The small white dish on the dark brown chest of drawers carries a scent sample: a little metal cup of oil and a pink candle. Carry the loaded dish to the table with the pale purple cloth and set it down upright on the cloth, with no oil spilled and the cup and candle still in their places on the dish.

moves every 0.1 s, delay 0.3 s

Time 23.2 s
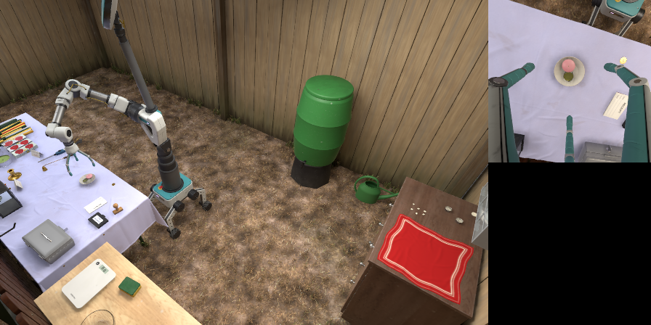C542 R216845623500600500562500422160t500413699i574543699m425543699e211738706

hold
hold
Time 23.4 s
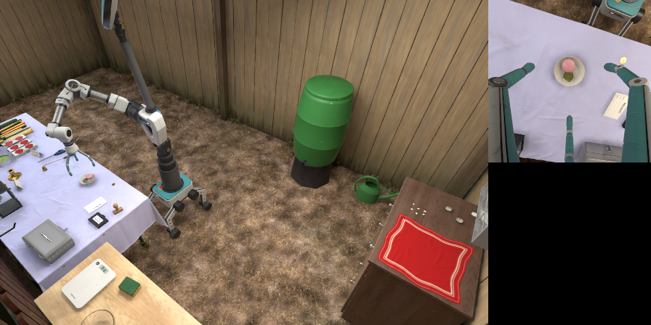C542 R216845623500600500562500422160t500413699i574543699m425543699e211738706

done
